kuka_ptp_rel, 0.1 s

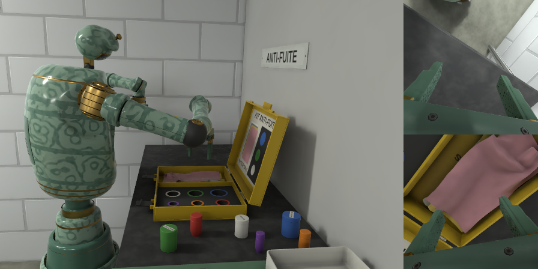R joints 76 31 -69 101 119 -128 74, 481 -138 952, 0 -1 -100, -60 80 -1, 80. L joints 119 72 -111 136 127 -103 95, 341 289 1006, -1 0 -100, 0 100 0, 80. Torso joints 322. Base. Camera -87 -1258 1328, 45 87 -22, 89 -45 2

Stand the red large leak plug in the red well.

R: PTP_REL {A1 1.42, A2 1.08, A3 -1.25, A4 1.54, A5 0.81, A6 1.07, A7 4.34}
L: PTP_REL {A1 -0.09, A2 -0.05, A3 -0.03, A4 0.01, A5 -0.12, A6 0.08, A7 0.02}
